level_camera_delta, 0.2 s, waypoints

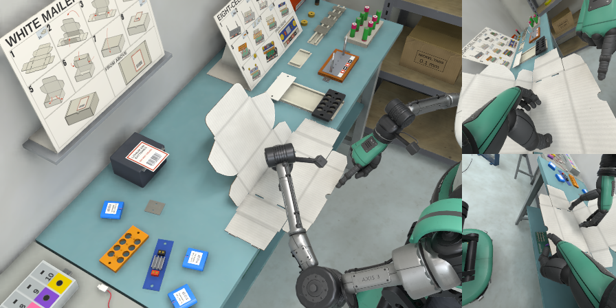R 386 1193 968, 21 98 6, -93 22 -31, 0, tips 26 83 87, 27 143 97, 5 40 64, -10 38 59, -21 38 55. L 137 1163 938, -2 100 -3, -14 -3 -99, 63, tips 15 -8 124, 21 -86 125, 4 -86 125, -12 -87 122, -26 -83 111. Base. Camera 2062, -1 75 66, 100 1 0

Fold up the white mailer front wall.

R495507472500503498500t500500500i499501499m500500500r500500500l501499501 L490505494501519502501t500500500i500499500m500500500r500500500l499498499 B500500500
